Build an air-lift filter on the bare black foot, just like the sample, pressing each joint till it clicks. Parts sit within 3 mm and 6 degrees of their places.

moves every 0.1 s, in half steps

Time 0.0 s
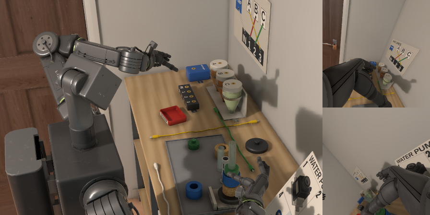C532 R549728533461499592591484538080t513490603i518589604m503590605r489590602l476588586e495772444 L500694637583551521524500403081t513510603i518411604m503411605r489410602l476412586e399673631

R499498498 L499498498
R499494498 L499494498
R499480498e500482500 L499480498e500482500
R499462498e500464500 L497460497e500464500
R497442497e503448500 L497442497e500448500
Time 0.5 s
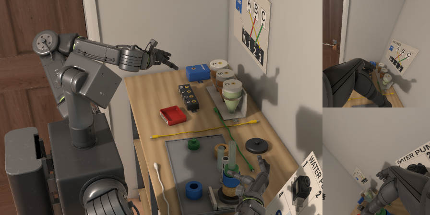C532 R549726533461499592591485538080t513490603i518589604m503590605r489590602l476588586e495770444 L500692637583551521524500403081t513510603i518411604m503411605r489410602l476412586e399671631

R497434497e504442499 L497434497e499442498
R497436497e504442499 L497436497e502442499
R499442498e501444502 L499442498e500444500
R499454498e494448502 L499454498e503448503
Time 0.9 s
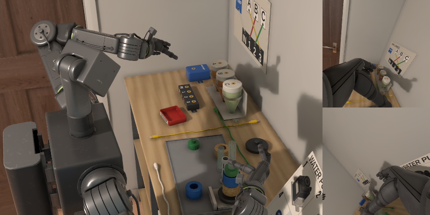C532 R549716533461499592591485538080t513490603i518589604m503590605r489590602l476588586e496761443 L500682637583551521524500403081t513510603i518411604m503411605r489410602l476412586e399661631

R499470498e493464501 Le503462503
L497486497
hold
hold
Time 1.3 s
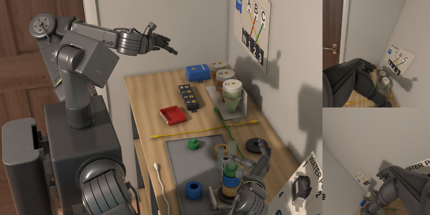C532 R549712533461499592591485538080t513490603i518589604m503590605r489590602l476588586e495756444 L500678637583551521524500403081t513510603i518411604m503411605r489410602l476412586e399657631

hold
hold
Li501500500r500507501l500501501
Lm501500500r500532497l501517506
Li502500500m502500500r501553476l505544499
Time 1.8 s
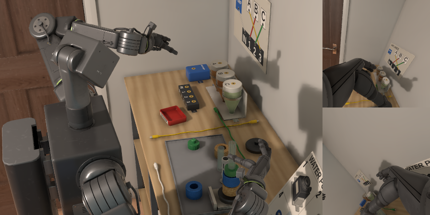C532 R549712533461499592591485538080t513490603i518589604m503590605r489590602l476588586e495756444 L500678637583551521524500403081t513510603i519411604m504411605r489431602l477422590e399657631

Lr502547460l506553476
Lr501524458l504536460
Lr501504476
Lr500500493
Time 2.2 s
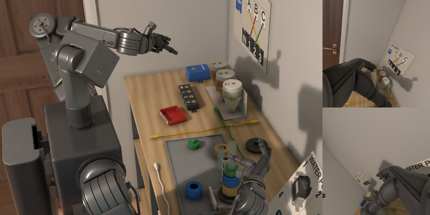C532 R549712533461499592591485538080t513490603i518589604m503590605r489590602l476588586e495756444 L500678637583551521524500403081t513511603i520411604m505411605r491466558l482468553e399657631

Lr500500498l501500497
L499498498r500500498l501500498
L504502499500502500500
L516512500502508499500e513518518
L530524500500512497500e523536533
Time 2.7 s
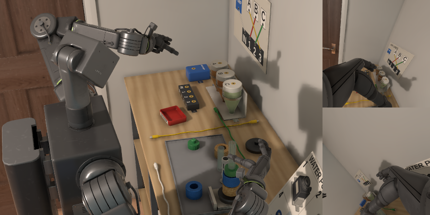C532 R549712533461499592591485538080t513490603i518589604m503590605r489590602l476588586e495756444 L501679637584551519522500403081t513511603i520411604m505411605r491466556l483468551e400657632

L545538500499518496500l500499499e535556546
R497500500 L557552498498524494500e545574551
L568568493499528493500e552596559
L574584488498530491500e562620558
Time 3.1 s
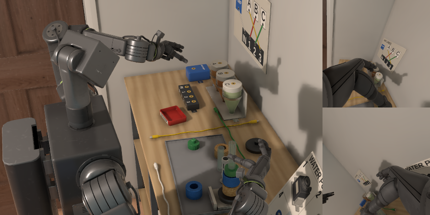C532 R549712533461499592591485538080t513490603i518589604m503590605r489590602l476588586e495756444 L511688636587549508510499400081t513511603i520411604m505411605r491466556l482467550e406667640

L578600482497530487500e565646552
L577614475495530486500
L572626466495528483500
L561636454494524481500e547708499
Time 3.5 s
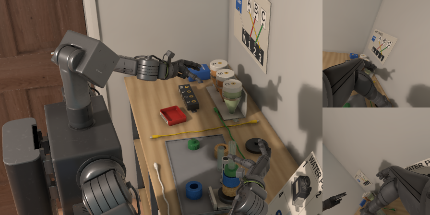C532 R549713534461499592591485538080t513490603i518589604m503590605r489590602l476588586e495756443 L522703633590544494495496400081t513511603i520411604m505411605r491466556l482467550e416691647

L549644444494518478500e534722472
L534648436494512478500e518728442
L517648429494506481500e501720411
L501642422497500484500e485706383
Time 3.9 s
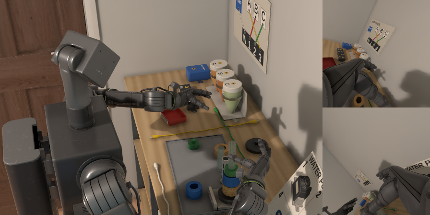C532 R549713534461499592591485538080t513490603i518589604m503590605r489590602l476588586e495756443 L529726624593533485486494401081t513511603i520411604m505411605r491466556l482467550e420726641

L487634418499494487500e472686359
L474622416501490489500e462660342
L467608417502486493500e455634331
L460592418503482497500e453608326
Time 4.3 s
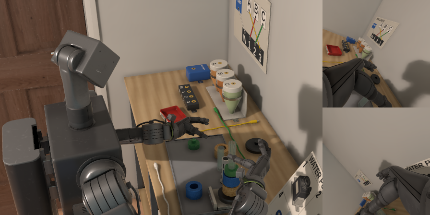C532 R549712533461499592591485538080t513490603i518589604m503590605r489590602l476588586e495756443 L526748610596527489490495401081t513511603i520411604m505411605r491466556l482467550e415754618

L460576424504482499500e456582329
L459562429505482503500e459558339
L461548438505482503500e463538354
L465536448505484506500e470522375
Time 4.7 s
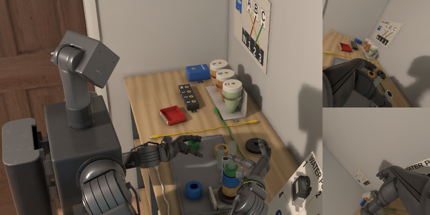C532 R549712533461499592591485538080t513490603i518589604m503590605r489590602l476588586e495756444 L520758600596528498499497400081t513511603i520411604m505411605r491466556l482467550e407765592

L471526459505486506500e477512398
L478518469504490505500e484506424
L486510481e490502450
hold
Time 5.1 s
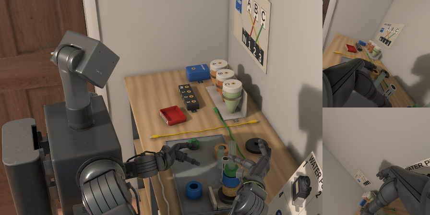C532 R549712533461499592591485538080t513490603i518589604m503590605r489590602l476588586e495756444 L517761594595531505506500400081t513511603i520411604m505411605r491466556l482467550e404766578

L495502497
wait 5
L497498500
hold
hold
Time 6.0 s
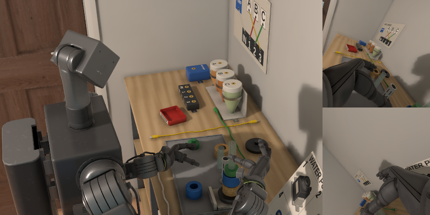C532 R549712533461499592591485538080t513490603i518589604m503590605r489590602l476588586e495756444 L516762594595531505506500400081t513511603i520411604m505411605r491466556l482467550e403766576

L517508504500500506500t500497501i500505501m500503500e526508520
L536520511499500514500t500492501i500511501m500508500e551514537
L561532518499500523500t500488501i500514501m500512500e580518539
L574540523498500528500t500488500i500512500m500512500e595518529
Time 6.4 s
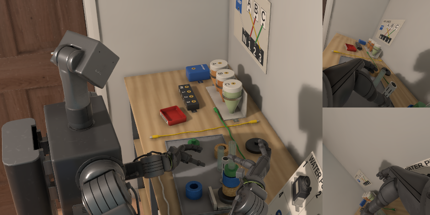C532 R549712533461499592591485538080t513490603i518589604m503590605r489590602l476588586e495756444 L522765596592538506506500400067t513501605i520424606m505420605r491466556l482467550e410768580

L575540522498500528500t500489500i500511500m500512500e592516517
L564534518498500525500t500489500i500504500m500511500e583510510
L542522511t500493500i500504500m500505500e556506506
L521510506t500499500i500500499
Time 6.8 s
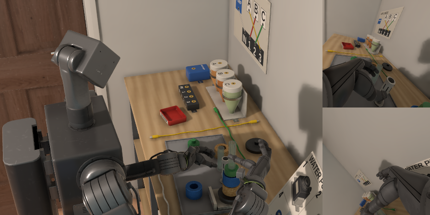C532 R549713533461499592591485538080t513490603i518589604m503590605r489590602l476588586e495756443 L532771598587549505506500400046t513490605i520431606m505431605r491466556l482467550e423770583

Lt500488499i500507499m500505499r500500499
Lt500499500i500502500m500502500r501500500
Lt501487498i500507500m500507499r500500499
Lt500504500i500498500m500499500r500500501
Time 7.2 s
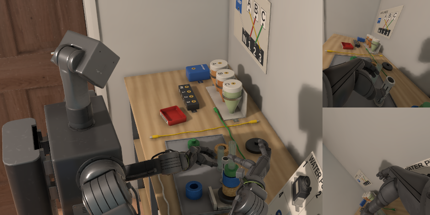C532 R549712533461499592591485538080t513490603i518589604m503590605r489590602l476588586e495756443 L533771599587550505506500400033t513482604i520437605m505436605r492466555l482467550e424770583

L511508501i500498500
L534520502
L551530503e548500503
L554532503e554496519
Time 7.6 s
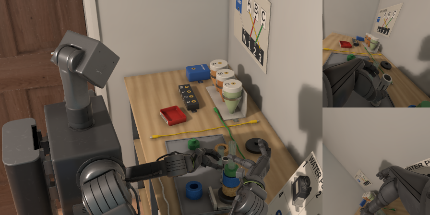C532 R549712533461499592591485538080t513490603i518589604m503590605r489590602l476588586e495756443 L538775599587550505506500400042t513488604i520433605m505433605r492466556l482467550e428770582

L542528503t500494500i500505500m500505500r500500499e544494525
L524518503t500488500i500511500m500511500e527496522
Lt500488500i500512500m500511500
Lt500499500i500501500m500500501
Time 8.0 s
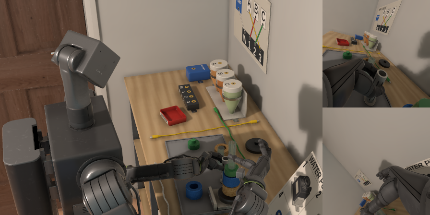C532 R549713533461499592591485538080t513490603i518589604m503590605r489590602l476588586e495756443 L543778599587550505506500400024t513479605i520443605m505442605r492466555l482467550e433770585

Lt500495499i500501500m500501500
Lt501489497i499503499m500504498r500500498l500500498
Lt501485496i499508498m500508497
Lr500500497
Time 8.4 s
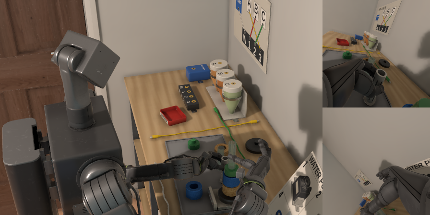C532 R549713533461499592591485538080t513490603i518589604m503590605r489590602l476588586e495756443 L543778599587550505506500400021t513476604i520443605m505442605r492467554l482467548e433770586

L497496500m500508498l501500498
L497474500r500500498
L500448503r500500498l501500498
L513424512500504503500r500500498l500500498
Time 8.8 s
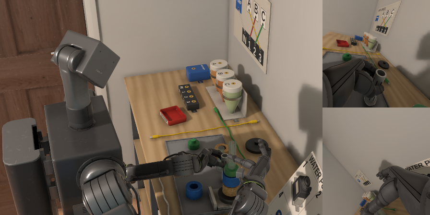C532 R549712533461499592591485538080t513490603i518589604m503590605r489590602l476588586e495756443 L543773599586550505506500400021t513476604i520444605m506442605r492467551l483467546e434770586

L527418527500506503500e548488530
L548426554500508503500r500500498l500500498e560486532
L563442578501510502500e566482533
L573466598501510502500
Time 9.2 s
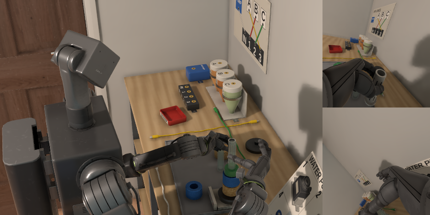C532 R549713533461499592591485538080t513490603i518589604m503590605r489590602l476588586e495756443 L551762608586552501501500400021t513476604i520444605m506442605r492467549l482467544e442768590

L575484610501512502500r500499499l500499499
L573500617498512501500
L572510621498512501500
L569518621498510501500e554454567
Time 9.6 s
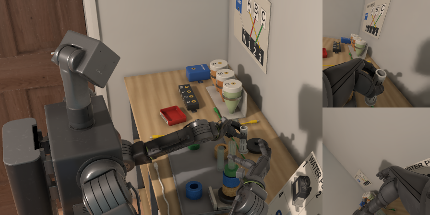C532 R549712533461499592591485538080t513490603i518589604m503590605r489590602l476588586e495756443 L562762623585553496495500400021t513476604i520444605m506442605r492466548l482466543e451763599

L569524621500512500500r499499499l500499500
L568528619500512500500
L564530615500512500500
L555528598500508500500
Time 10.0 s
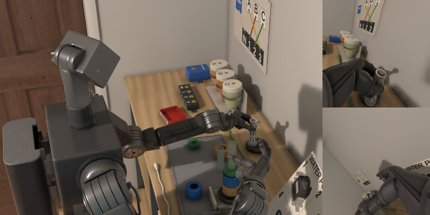C532 R549712533461499592591485538080t513490603i518589604m503590605r489590602l476588586e495756443 L575767644584553489488500401021t513476604i520444605m506442605r491465548l482465543e460755608

L542522578500506500500
L525514550r500499499
hold
hold
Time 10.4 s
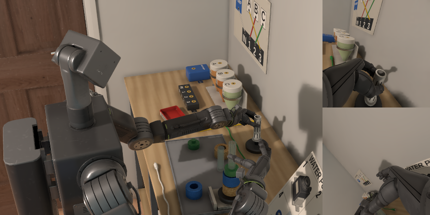C532 R549713533461499592591485538080t513490603i518589604m503590605r489590602l476588586e495756443 L580770652584553488486500401021t513476604i520444605m506442605r491464547l482465543e467748611

hold
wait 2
L497500497501500502500
L496502493
L494504490504500502500
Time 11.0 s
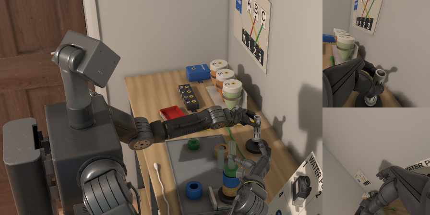C532 R549713533461499592591485538080t513490603i518589604m503590605r489590602l476588586e495756443 L580770652584553488486500401021t513476604i520444605m506442605r491464547l482465543e467748611

L494506487
L494508490504500502500
L496508493
L497510497
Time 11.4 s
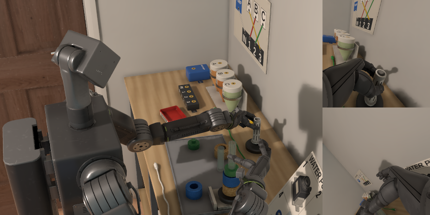C532 R549712533461499592591485538080t513490603i518589604m503590605r489590602l476588586e495756443 L579772650583554489486502401021t513476604i520444605m506442605r491464547l482465543e467750610

L497512500
hold
L500498500
L500496500
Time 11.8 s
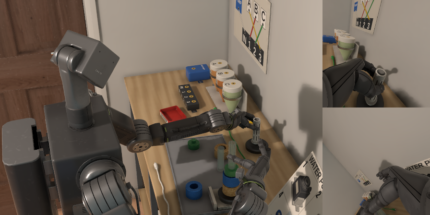C532 R549712533461499592591484538080t513490603i518589604m503590605r489590602l476588586e495756443 L579772650583554489486502401020t514476604i520444605m506443605r491464547l482465543e467750610

hold
hold
hold
hold
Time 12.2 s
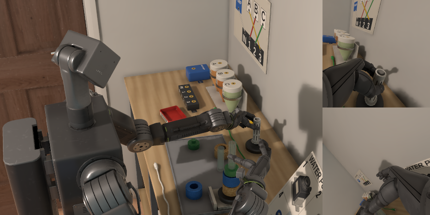C532 R549712533461499592591485538080t513490603i518589604m503590605r489590602l476588586e495756443 L579772650583554489486502401020t514476604i520444605m506443605r491464547l482465543e467750610

L499494498t499492498i500503499m499504498
L499490498
Li500503500
hold
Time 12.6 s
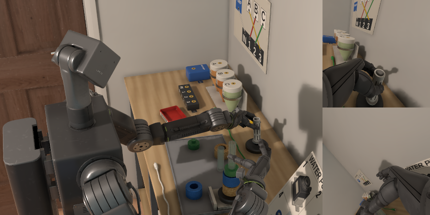C532 R549713533461499592591485538080t513490603i518589604m503590605r489590602l476588586e495756443 L579771650583554489486502401021t513476604i520444605m505442605r491464547l482465543e467750610

hold
L497496500
Lm500506499
hold
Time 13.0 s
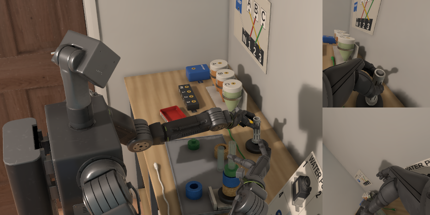C532 R549712533461499592591485538080t513490603i518589604m503590605r489590602l476588586e495756443 L579771650583554489486502401021t513476604i520444605m505442605r491464547l482465543e467750610

hold
hold
L497496497
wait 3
L500498497501500504500
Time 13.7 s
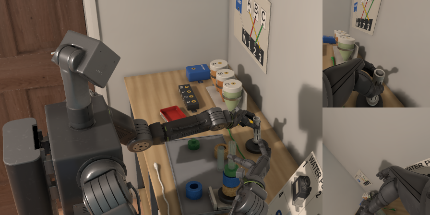C532 R549712533461499592591485538080t513490603i518589604m503590605r489590602l476588586e495756443 L579771650583554489486502401021t513476604i520444605m505442605r491464547l482465543e466750610

L503498497503500513500
L505500496505500517500
L502504496
L500508497
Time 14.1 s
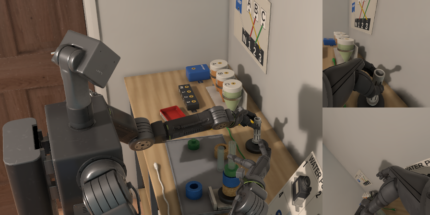C532 R549712533461499592591485538080t513490603i518589604m503590605r489590602l476588586e495756443 L580771650579560490486503401021t513476604i520444605m505442605r491464547l482465543e468748610

L499510498
L497510500
hold
L499498498t499490498i499505499m500507498
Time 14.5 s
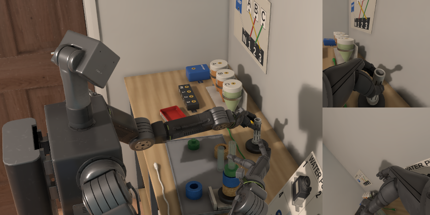C532 R549712533461499592591484538080t513490603i518589604m503590605r489590602l476588586e495756443 L580772649579561490485503401021t513476604i520444605m505442605r491464547l482465543e469748610

Lt499489497
Lt499488497m499508498
hold
L497498500
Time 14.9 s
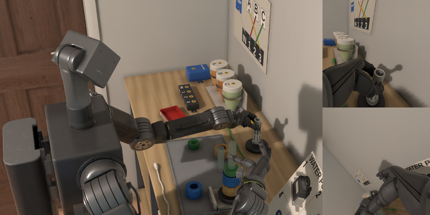C532 R549713533461499592591485538080t513490603i518589604m503590605r489590602l476588586e495756443 L580772649578561490485503401020t513476604i520445605m505443605r491464547l482465543e469748610

hold
Lt499491498i500503499m500506498
L497494500
L497490500
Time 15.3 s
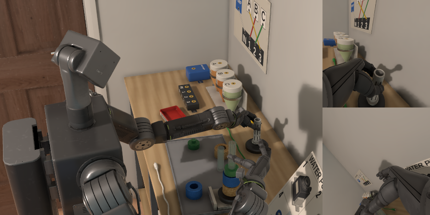C532 R549712533461499592591485538080t513490603i518589604m503590605r489590602l476588586e495756443 L580772649578561490485503401020t513476604i520445605m505443605r491464547l482465543e469748610

hold
hold
hold
hold
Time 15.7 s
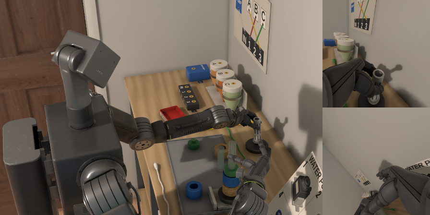C532 R549712533461499592591485538080t513490603i518589604m503590605r489590602l476588586e495756443 L580771650579561490485503401020t512476604i520446605m505442605r491464547l482465543e469748610

hold
L499498498501500504500
L499498498498500513500
L500500500498500515500
L498504501498500513500
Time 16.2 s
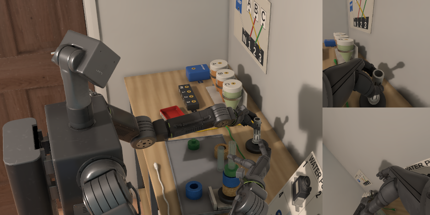C532 R549712533461499592591485538080t513490603i518589604m503590605r489590602l476588586e495756443 L580771650575565490485501401020t512476604i520446605m505442605r491464547l482465543e470747611

L497508500
L497510500
L496510498
L497498500t501488497i499503499m500507498
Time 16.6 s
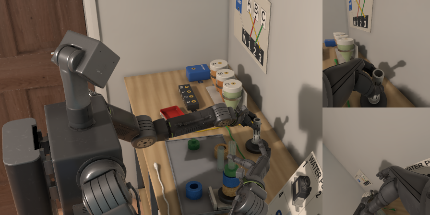C532 R549712533461499592591484538080t513490603i518589604m503590605r489590602l476588586e495756443 L579772650574567490485501401020t513476604i520446605m505443605r491464547l482465543e470746611

Lt500487496i499504499
L500496500
hold
hold
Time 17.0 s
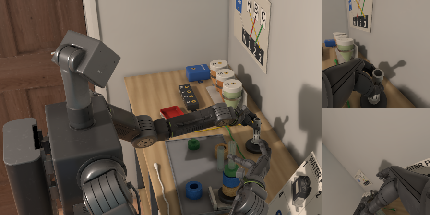C532 R549713533461499592591485538080t513490603i518589604m503590605r489590602l476588586e495756443 L580772650574567490485501401019t513475604i520446605m505442605r491464547l482465543e471746611

hold
Lt500491498i500503499m500507498
L499500498t500492498
L497502500
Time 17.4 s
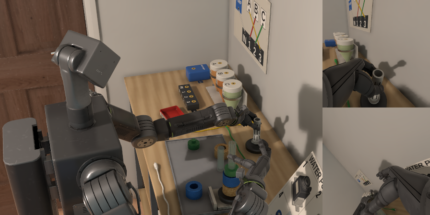C532 R549712533461499592591485538080t513490603i518589604m503590605r489590602l476588586e495756443 L580772650574567490485501401019t512476604i520446605m505442605r491464547l482465543e471746611

L497502500t500491498i499502500
L497504500
Lt500489497i499503499
L499502498t501487496m500508497
Lt500486495i500505498
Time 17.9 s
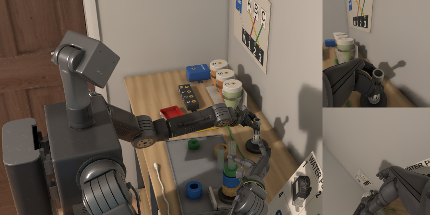C532 R549712533461499592591485538080t513490603i518589604m503590605r489590602l476588586e495756443 L580772650574567490485501401019t513476604i520446605m506443605r491464547l482465543e471746611

L498498501t500486496
L500498500t500487496
Li499504499
L497496497t500489497i499503500
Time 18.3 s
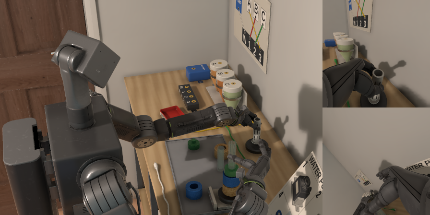C532 R549712533461499592591485538080t513490603i518589604m503590605r489590602l476588586e495756443 L580772650574567490485501401019t513475604i520446605m506443605r491464547l482465543e471746611

L495496497t499491498i499501500m499506499
L493498498
L494500500t500491498i500502499
L497502500m500507498
